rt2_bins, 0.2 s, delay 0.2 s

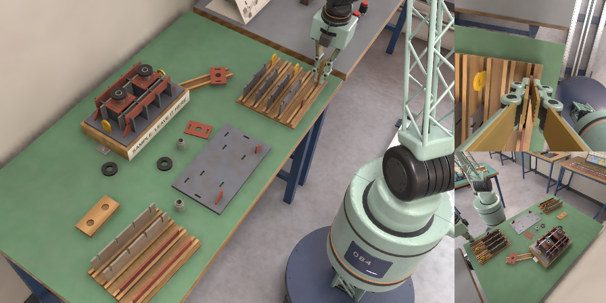R -307 -407 876, 0 0 -100, -2 100 0, 4. Base. Camera 878 -60 2001, -52 -31 -80, -54 84 3

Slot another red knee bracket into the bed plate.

0 149 123 151 127 129 155 255 128 128 128
